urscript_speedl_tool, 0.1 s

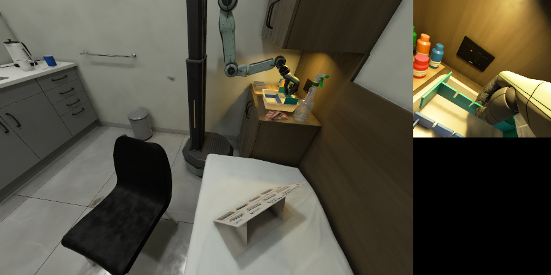R 668 452 1173, 7 100 -1, 97 -7 -25, 0, tips 20 46 149, 31 63 150, 9 65 149, -14 52 67. Base. Camera 1375, 2 62 78, 100 -3 0

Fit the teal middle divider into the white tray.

speedl(in_tool([0.000, -0.005, 0.075, 0.00, 0.00, 0.00]), a=5)
rq_move(255)
set_thumb([0.000, 0.000, 0.000])
set_index([0.000, 0.000, 0.000])
set_middle([0.000, 0.000, 0.000])
set_ring([0.000, 0.000, 0.000])
set_base([0.000, 0.000, 0.00])
